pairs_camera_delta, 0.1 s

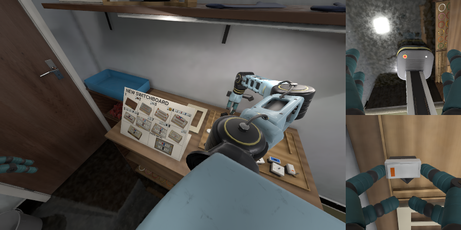R 383 -42 772, 1 70 72, -47 64 -61, 41, tips 18 -29 131, 19 28 131, -19 14 109, -19 -13 109. L -466 191 307, 0 70 72, 58 -58 57, 112, tips 19 66 131, 19 -66 131, -19 -66 131, -19 66 131. Base. Head -54 46. Camera 625, 0 -70 -72

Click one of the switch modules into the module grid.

R: position x=+1 y=+0 z=+0 grip=-15 thumb thumb_x=+0 thumb_y=+3 thumb_z=-1 index index_x=+0 index_y=-7 index_z=-1 middle middle_x=+0 middle_y=+0 middle_z=+0 ring ring_x=+0 ring_y=+0 ring_z=+0 | L: position x=+1 y=+0 z=-1 | base forward=+4 left=+0 turn_left=+0.0 | head pan=+0.2 tilt=+0.0
